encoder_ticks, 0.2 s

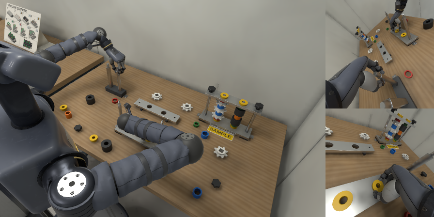R joints 87 13 -110 115 44 -91 138, 457 15 37, 8 17 -98, 91 -41 1, 19, tips 15 23 124, 15 69 125, 6 45 62, -10 43 56, -22 41 51. L joints 70 69 -58 73 116 -84 -66, 533 429 167, 1 -4 -100, -36 93 -5, 11, tips 15 -33 124, 24 -60 126, 6 -59 125, -10 -42 56, -22 -42 51. Torso joints 644. Camera 79 -514 849, 48 55 -69, 78 -62 4
3044,2191,793,3357,2549,1015,3613,19,15,23,124,15,69,125,6,45,62,-10,43,56,-22,41,51,2840,2833,1386,2881,3365,1092,1294,11,15,-33,124,24,-60,126,6,-59,125,-10,-42,56,-22,-42,51,644

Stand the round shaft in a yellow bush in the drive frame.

3043,2191,792,3358,2548,1015,3614,20,15,21,124,15,70,125,6,45,62,-10,43,56,-22,42,51,2852,2832,1391,2880,3362,1080,1303,0,17,-54,116,22,-48,122,5,-49,120,-10,-43,55,-21,-42,51,644
